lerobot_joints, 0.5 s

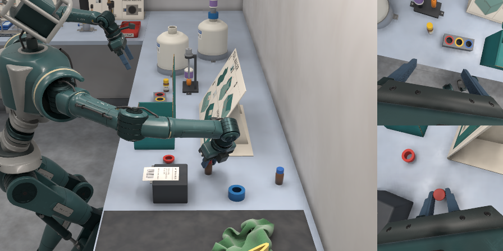R joints 93 72 -106 60 -53 87 -108, 442 -502 45, -1 51 -86, 100 1 -1, 26. L joints 116 57 -105 115 -86 68 29, 475 196 174, 36 -22 -91, -50 -87 1, 110. Torso joints 286. Base. Camera -345 -1696 978, 45 75 -48, 86 -51 0
{"right_j1.pos": 92.7, "right_j2.pos": 72.2, "right_j3.pos": -106.4, "right_j4.pos": 59.5, "right_j5.pos": -52.9, "right_j6.pos": 87.5, "right_j7.pos": -107.9, "right_grip.pos": 24, "left_j1.pos": 115.5, "left_j2.pos": 57.5, "left_j3.pos": -105.1, "left_j4.pos": 115.5, "left_j5.pos": -86.2, "left_j6.pos": 67.8, "left_j7.pos": 28.7, "left_grip.pos": 100, "t1.pos": 286.4, "forward.pos": 0.0, "left.pos": 0.0, "turn_left.pos": 0.0}

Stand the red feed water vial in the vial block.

{"right_j1.pos": 98.5, "right_j2.pos": 72.4, "right_j3.pos": -103.4, "right_j4.pos": 64.8, "right_j5.pos": -55.3, "right_j6.pos": 90.9, "right_j7.pos": -98.0, "right_grip.pos": 15, "left_j1.pos": 115.5, "left_j2.pos": 57.4, "left_j3.pos": -105.1, "left_j4.pos": 115.4, "left_j5.pos": -86.1, "left_j6.pos": 67.8, "left_j7.pos": 28.7, "left_grip.pos": 100, "t1.pos": 286.4, "forward.pos": 0.0, "left.pos": 0.2, "turn_left.pos": 0.0}
